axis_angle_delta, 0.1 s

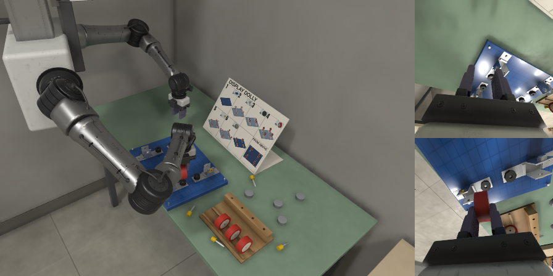R 409 -251 147, 0 0 -100, 100 -2 0, 24. L 509 100 149, 0 0 -100, 46 -89 0, 36. Base. Camera 114 -1117 1052, 32 70 -63, 93 -37 6

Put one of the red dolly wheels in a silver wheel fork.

right position: -2.3 6.1 1.0; rotation: 0.00 0.00 1.00 25.5; gripper: 0.0
left position: 0.0 0.0 0.0; rotation: 0.44 -0.48 0.76 0.1
base: 0.0 0.0 0.0
